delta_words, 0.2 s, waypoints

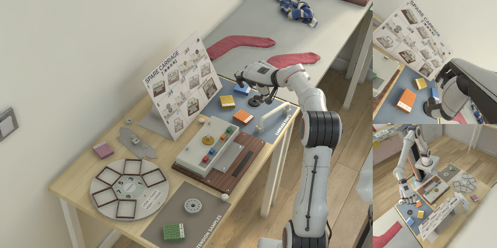R 269 1265 1485, -7 94 35, -71 -29 64, 34, tips 22 28 161, 22 105 163, 9 62 105, -14 57 94, -31 56 84. Base. Camera 1391, 1 70 72, 100 -1 0

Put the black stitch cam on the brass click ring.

R right 26 down 25 away 33 tipnear 7 ccw 1 tipright 2t499500500i500500500m500500500r500500499l501500500 B500500500
